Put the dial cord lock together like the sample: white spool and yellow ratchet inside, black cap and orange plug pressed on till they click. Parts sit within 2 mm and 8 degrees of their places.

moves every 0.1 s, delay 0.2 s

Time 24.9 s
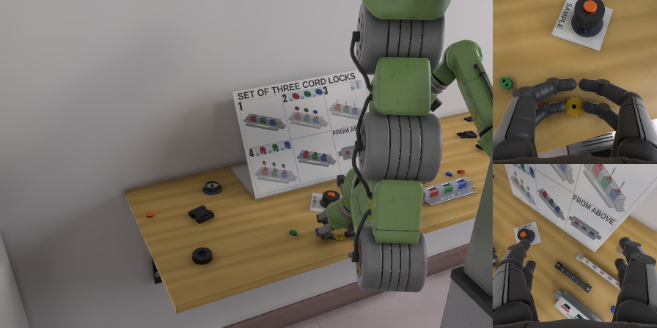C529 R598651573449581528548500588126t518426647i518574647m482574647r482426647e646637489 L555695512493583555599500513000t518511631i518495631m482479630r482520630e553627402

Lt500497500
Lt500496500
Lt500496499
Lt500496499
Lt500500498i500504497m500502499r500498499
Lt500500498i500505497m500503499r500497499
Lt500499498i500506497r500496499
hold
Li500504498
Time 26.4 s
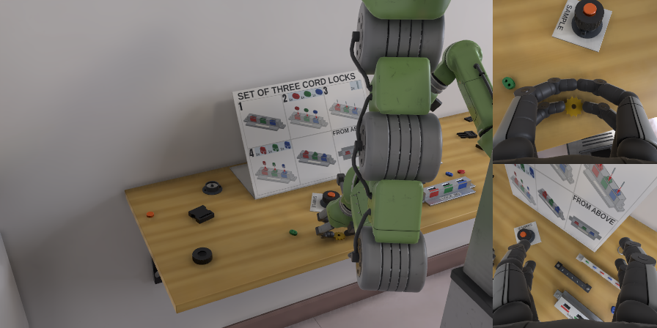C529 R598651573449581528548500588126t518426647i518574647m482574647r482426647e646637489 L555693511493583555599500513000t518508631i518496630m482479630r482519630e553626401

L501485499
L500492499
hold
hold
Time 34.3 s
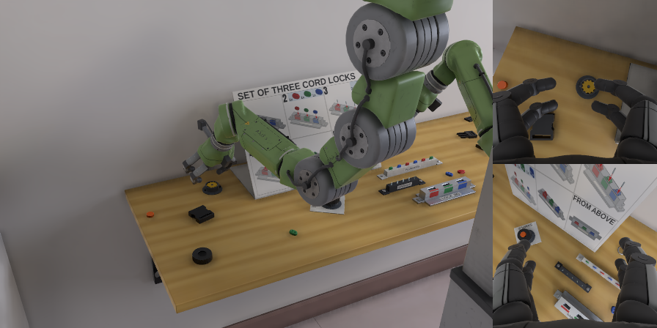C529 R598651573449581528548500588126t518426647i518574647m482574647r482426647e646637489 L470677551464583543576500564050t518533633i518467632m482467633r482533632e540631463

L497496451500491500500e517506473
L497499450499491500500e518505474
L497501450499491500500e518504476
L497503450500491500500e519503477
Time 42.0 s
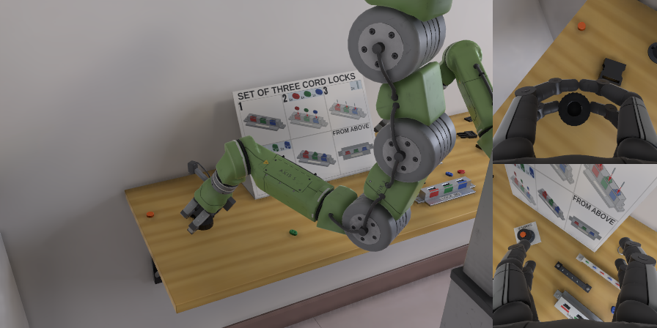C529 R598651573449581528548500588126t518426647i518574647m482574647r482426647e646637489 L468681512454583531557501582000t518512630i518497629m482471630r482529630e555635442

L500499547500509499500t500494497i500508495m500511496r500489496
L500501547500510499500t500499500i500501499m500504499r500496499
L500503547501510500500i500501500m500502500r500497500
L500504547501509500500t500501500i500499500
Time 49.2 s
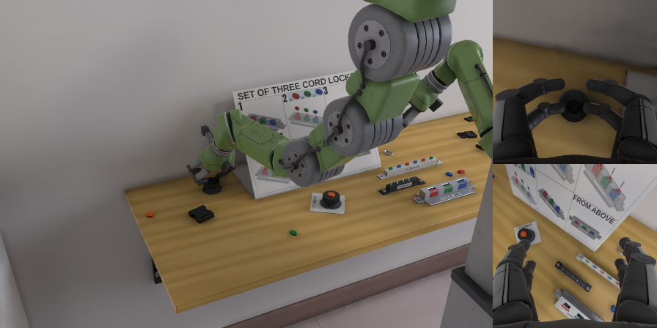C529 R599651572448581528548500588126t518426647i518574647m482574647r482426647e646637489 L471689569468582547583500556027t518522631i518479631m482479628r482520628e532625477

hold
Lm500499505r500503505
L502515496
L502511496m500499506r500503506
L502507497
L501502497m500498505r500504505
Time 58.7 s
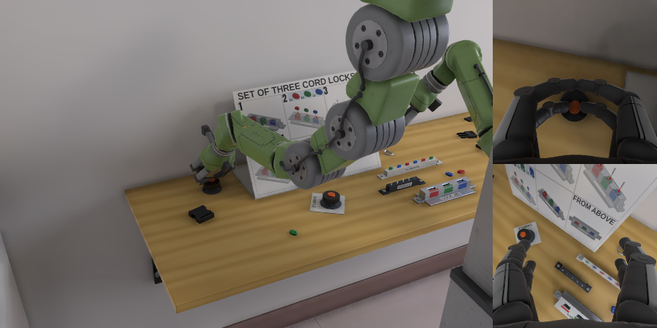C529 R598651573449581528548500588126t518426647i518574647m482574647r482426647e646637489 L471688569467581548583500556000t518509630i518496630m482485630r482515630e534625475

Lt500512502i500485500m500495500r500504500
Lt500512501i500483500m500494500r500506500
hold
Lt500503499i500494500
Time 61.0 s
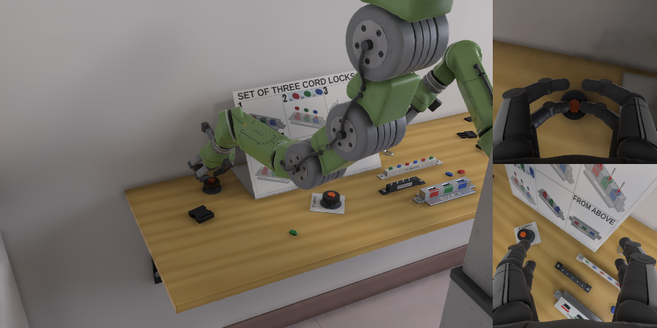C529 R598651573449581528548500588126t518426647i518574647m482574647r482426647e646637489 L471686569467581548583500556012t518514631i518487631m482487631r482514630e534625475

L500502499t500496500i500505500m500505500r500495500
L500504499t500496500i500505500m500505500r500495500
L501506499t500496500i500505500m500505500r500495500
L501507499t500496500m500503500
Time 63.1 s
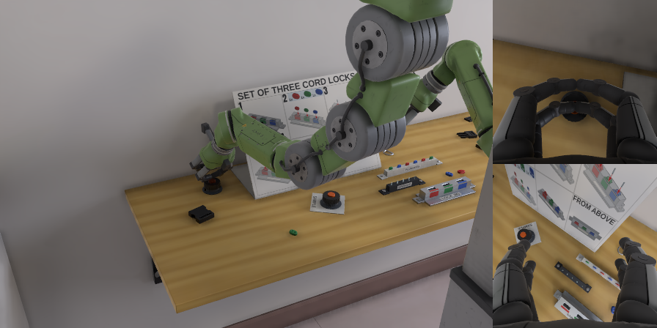C529 R598651573449581528548500588126t518426647i518574647m482574647r482426647e646637489 L471686569467581548583500556000t518509630i518495630m482493630r482507630e534625475

Lt500511501i500486501
Lt500505500m500493500
Lr500502500
Li500499500
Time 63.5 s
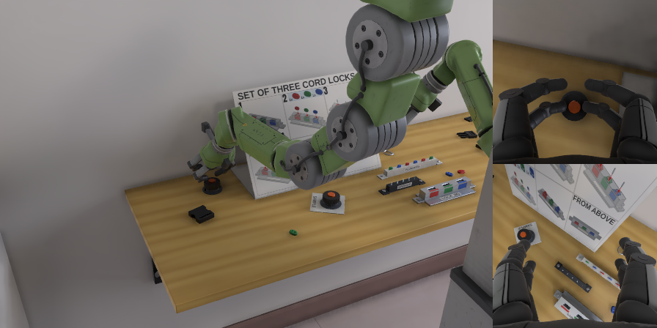C529 R598651573449581528548500588126t518426647i518574647m482574647r482426647e646637489 L471686569467581548583500556025t518521631i518480631m482479631r482521631e534625475

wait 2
Lm500501500r500499500
hold
L501502498
L502504497
L502505498
L501504499t500497500i500503500m500503500r500497500
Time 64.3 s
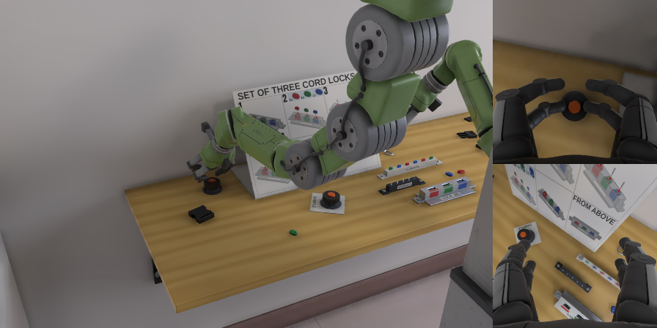C529 R598651573449581528548500588126t518426647i518574647m482574647r482426647e646637489 L471686569467581548583500556026t518521631i518479631m482479630r482521631e534626474

Lt500495500i500505500m500505500r500495500
L500501499i500505500r500495500
Lt500496500i500505500m500505500r500495500
Lt500497500i500505500m500505500r500495500
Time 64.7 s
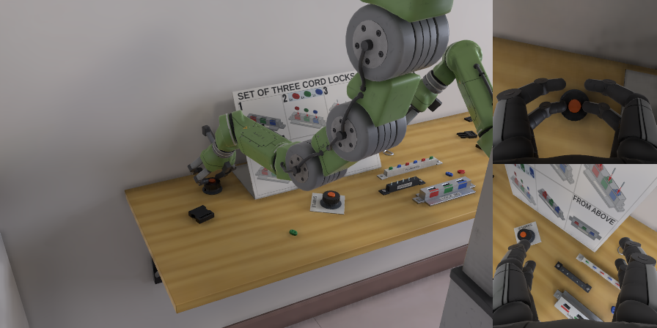C529 R598651573449581528548500588126t518426647i518574647m482574647r482426647e646637489 L471688569467581548583500556020t518517631i518482631m482482630r482518631e534626474

L501500499t500497500i500505500m500499500r500495500
Lt500497500i500505500m500499500r500499500
Lt500496500i500505500
Lt500496500i500505500
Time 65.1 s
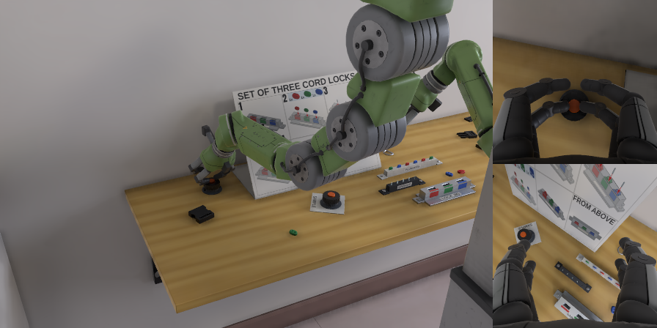C529 R598651573449581528548500588126t518426647i518574647m482574647r482426647e646637489 L471688569467581548583500556010t518514631i518488631m482484631r482514631e534626474

Lt500496500i500505500r500501500
Lt500496500i500505500
Lt500496500
Lt500496499
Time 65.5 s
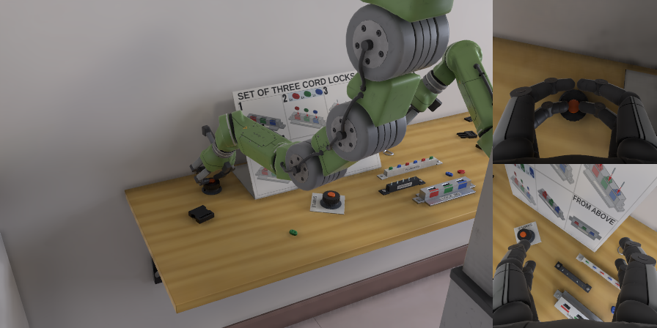C529 R598651573449581528548500588126t518426647i518574647m482574647r482426647e646637489 L471688569467581548583500556000t518509631i518493631m482484631r482514631e534626474

Lt500500498i500503498m500503499r500497499
Lt500500498i500504497
Lt500499498i500505497m500504498r500495498
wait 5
L500498499
L500496499
L500494500
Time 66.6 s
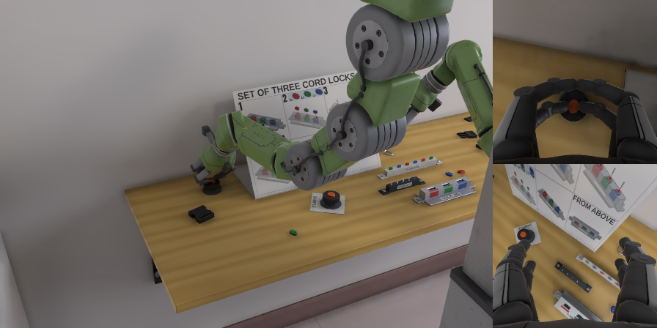C529 R598651573449581528548500588126t518426647i518574647m482574647r482426647e646637489 L471688569467581548583500556000t518508630i518496631m482484630r482514631e534626474

L501493500i500503498
L501495500
hold
hold
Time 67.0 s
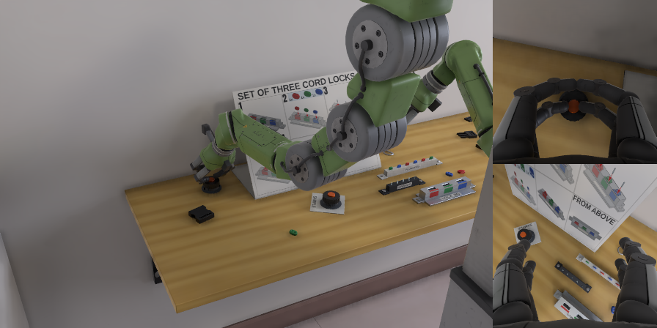C529 R598651573449581528548500588126t518426647i518574647m482574647r482426647e646637489 L471686568467581548583500556000t518508630i518496631m482484631r482514631e534626474

L500498499t500499499
L500499499
L501501499
L501503499i500502498
L501504499
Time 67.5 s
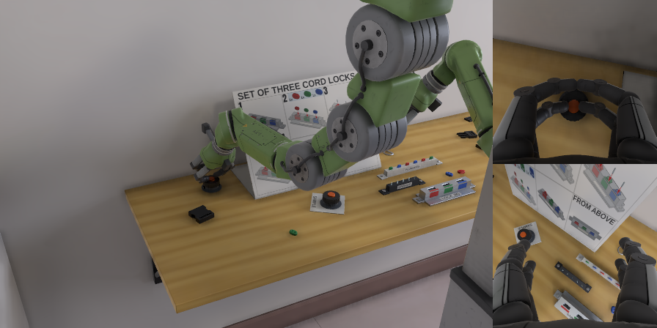C529 R598651573449581528548500588126t518426647i518574647m482574647r482426647e646637489 L471687569467581548583500556000t518509630i518496630m482484631r482514631e534626474

L500504499r500496498
Lt500502500i500497500m500502499r500499499
L501500499t500509501i500489501m500498500r500504500
Lt500513502i500484501m500496500r500507500
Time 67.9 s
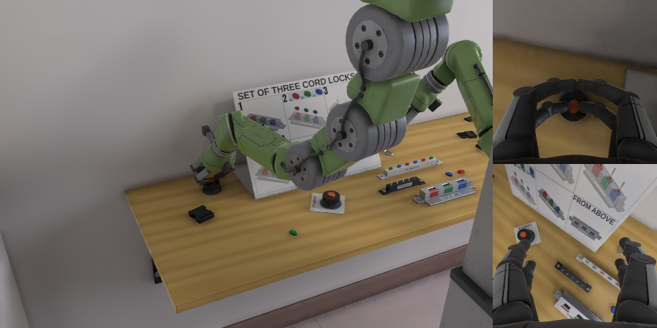C529 R598651573449581528548500588126t518426647i518574647m482574647r482426647e646637489 L471688569467581548583500556000t518509630i518495630m482484631r482514631e534626474

Lt500511500i500486500m500495500r500507500
Lm500495501r500507501
Lt500501499m500496501
Lr500504501
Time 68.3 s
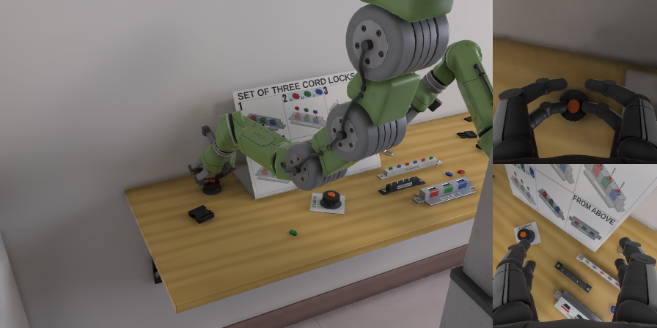C529 R598651573449581528548500588126t518426647i518574647m482574647r482426647e646637489 L471688569467581548583500556026t518522631i518480630m482480630r482520630e534626474

hold
Lm500498500
L500499499
L500494499m500498501
L500488500m500500501
L501482500m500501500r500499500
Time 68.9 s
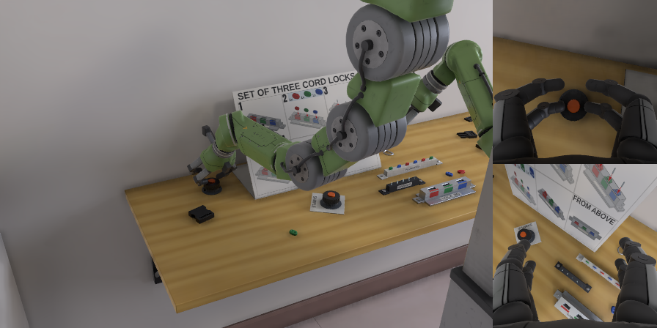C529 R598651573449581528548500588126t518426647i518574647m482574647r482426647e646637489 L471688568467581548583500556027t518521630i518479630m482478630r482523631e534626474

L501481500r500498499
L501488499
L500495499m500501500r500498500
Lr500499500
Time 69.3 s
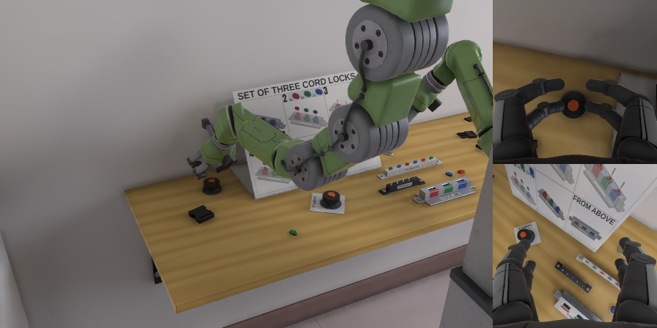C529 R598651573449581528548500588126t518426647i518574647m482574647r482426647e646637489 L471681569467581548583500556027t518521630i518479630m482478631r482522631e535625474

hold
L501498499t500503500i500497500m500497500r500503500
L501493499t500509500i500491500m500491500r500509500
L502486498t500513504i500486505m500486505r500514505
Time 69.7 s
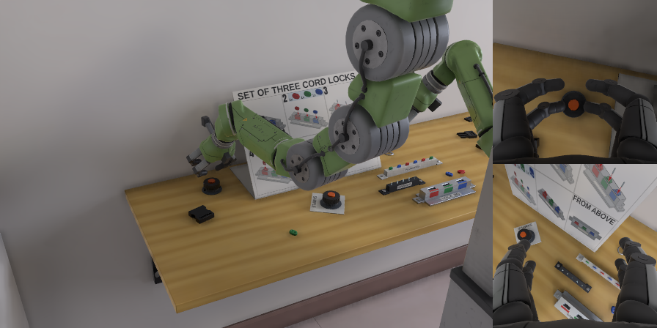C529 R598651573449581528548500588126t518426647i518574647m482574647r482426647e646637489 L471681568467581548583500556028t518522631i518478630m482478631r482522630e534625474

L504480495t500514509i500483512m500485511r500515511
L506477491t500515515i500487514m500486514r500514514
L508476488
L510477485i500495505m500494505r500506505e507506489
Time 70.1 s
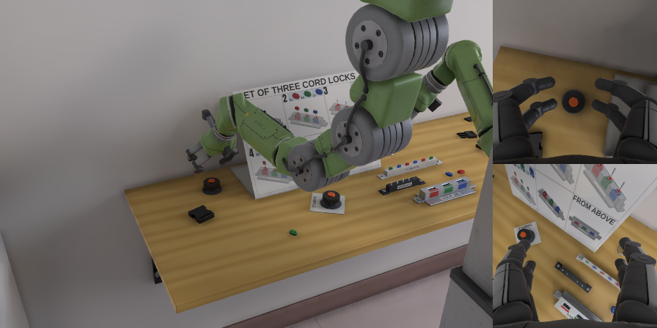C529 R598651573449581528548500588126t518426647i518574647m482574647r482426647e646637489 L473673567467581549583500556063t518539640i518460641m482461641r482539641e536625472

L512479483500501500500t500502501m500497502r500503502
L512481481
L512481481t500501500i500499501
L513483481
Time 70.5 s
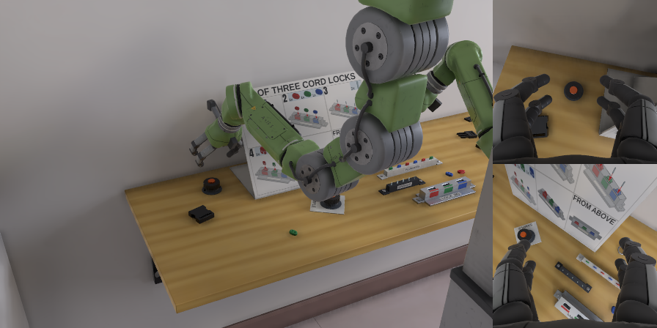C529 R598651573449581528548500588126t518426647i518574647m482574647r482426647e646638490 L477664560467581549583500555074t518545646i518455646m482455646r482545646e540628466

L513485482
L511487484
L508490488
L506493491
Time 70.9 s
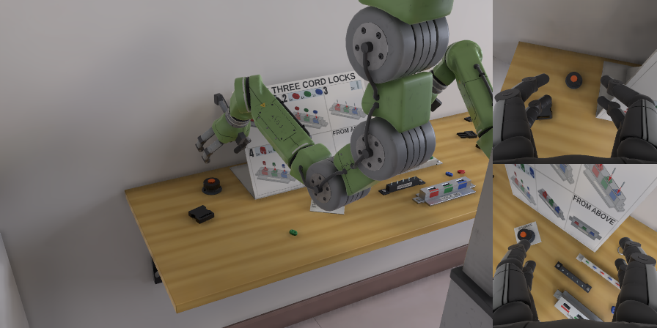C529 R598651573449581528548500588126t518426647i518574647m482574647r482426647e646638490 L482658552467581549583500555075t518545647i518454647m482455646r482545646e544629460

L503496495
L501498498
hold
hold
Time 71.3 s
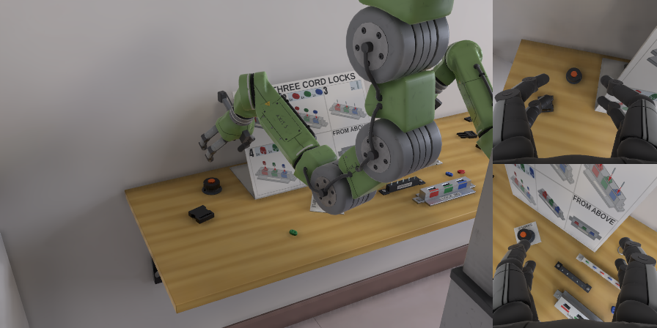C529 R598651573449581528548500588126t518426647i518574647m482574647r482426647e646638490 L484656550467581549583500555075t518545647i518454647m482455646r482545646e545629458

hold
hold
hold
hold
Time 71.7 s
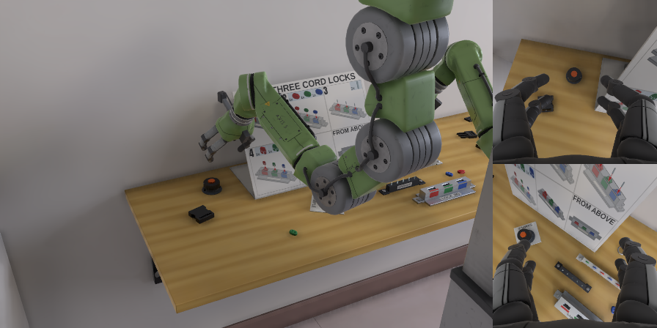C529 R598651573449581528548500588126t518426647i518574647m482574647r482426647e646638490 L484656550468581549583500555075t518545647i518454647m482455646r482545646e545629458

hold
hold
hold
hold
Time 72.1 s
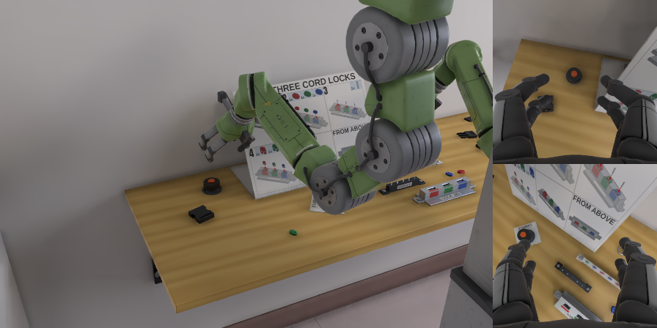C529 R598651573449581528548500588126t518426647i518574647m482574647r482426647e646638490 L484656550468581549583500555075t518545647i518454647m482455646r482545646e545629458

done
